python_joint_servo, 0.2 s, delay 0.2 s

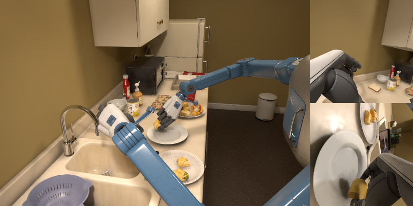R joints 61 68 -75 105 87 -33 -77, 767 -346 61, 67 -8 -74, -1 99 -12, 35, tips 22 27 177, 21 106 178, 9 62 104, -14 58 93, -30 55 84. L joints 42 28 -20 96 81 -53 16, 833 77 310, 3 -84 -55, -87 24 -42, 136, tips 21 15 175, 30 -148 177, 6 -149 178, -18 -150 173, -40 -147 146. Torso joints 460. Camera 506 887 759, 21 -89 -40, -97 -22 -3
right.servo_j([1.069, 1.188, -1.318, 1.841, 1.527, -0.583, -1.348])
right.gripper.move(0.035)
right.move_thumb(0.022, 0.027, 0.177)
right.move_index(0.021, 0.106, 0.178)
right.move_middle(0.009, 0.062, 0.104)
right.move_ring(-0.014, 0.058, 0.093)
right.move_little(-0.030, 0.055, 0.084)
left.servo_j([0.735, 0.483, -0.355, 1.673, 1.408, -0.933, 0.285])
left.gripper.move(0.136)
left.move_thumb(0.021, 0.015, 0.175)
left.move_index(0.030, -0.148, 0.177)
left.move_middle(0.006, -0.149, 0.178)
left.move_ring(-0.018, -0.150, 0.173)
left.move_little(-0.040, -0.147, 0.146)
torso.move(0.460)

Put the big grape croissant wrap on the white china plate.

right.servo_j([1.037, 1.178, -1.324, 1.823, 1.518, -0.550, -1.367])
right.gripper.move(0.032)
right.move_thumb(0.021, 0.030, 0.176)
right.move_index(0.021, 0.104, 0.178)
right.move_little(-0.029, 0.056, 0.084)
